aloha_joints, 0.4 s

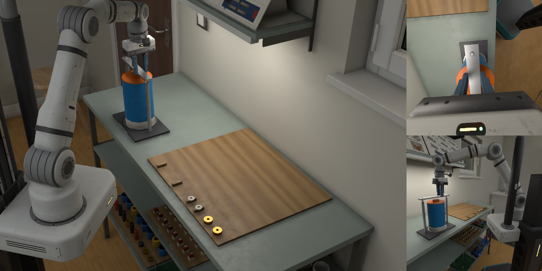R joints -85 30 79 0 71 -50, 113 596 261, 0 1 -100, -71 -71 0, 27. Torso joints 531. Base. Camera 764 -1030 1099, -20 81 -54, 97 25 0
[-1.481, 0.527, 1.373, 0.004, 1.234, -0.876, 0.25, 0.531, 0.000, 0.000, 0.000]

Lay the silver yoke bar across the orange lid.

[-1.481, 0.532, 1.391, 0.005, 1.209, -0.876, 0.00, 0.531, 0.000, 0.000, 0.000]
